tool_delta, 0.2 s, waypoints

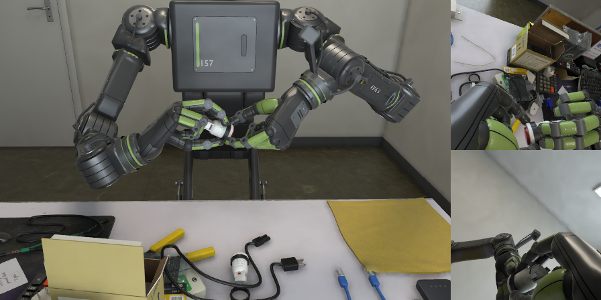R -9 264 651, 97 22 3, 22 -97 11, 24, tips 17 29 124, 23 67 124, 6 67 125, -10 40 62, -21 39 56. L 14 262 649, -89 35 30, 9 -50 86, 15, tips 14 -26 124, 15 -68 125, 6 -45 63, -10 -43 55, -22 -42 51. Camera 499, 0 42 91, 100 -1 0

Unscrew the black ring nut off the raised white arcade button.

R500500501500500500485t499513496i499494499m500492497r500500499l500500499 L500499501500500500485t504481495i503518495m500500500r500500500l500500500
